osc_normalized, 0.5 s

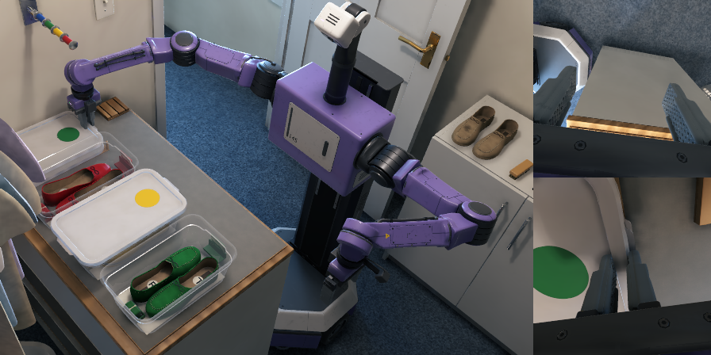R 500 -644 862, 0 -1 -100, -100 0 0, 16. L 418 378 980, 0 0 -100, 100 0 0, 94. Base. Camera 1214 729 2204, -54 -43 -72, -71 70 11

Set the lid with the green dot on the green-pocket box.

[-0.146, 0.085, 0.564, 0.003, -0.006, 0.001, 1.00, 0.000, 0.000, 0.000, 0.000, 0.000, 0.000, -1.00, 0.000, 0.000, 0.000]
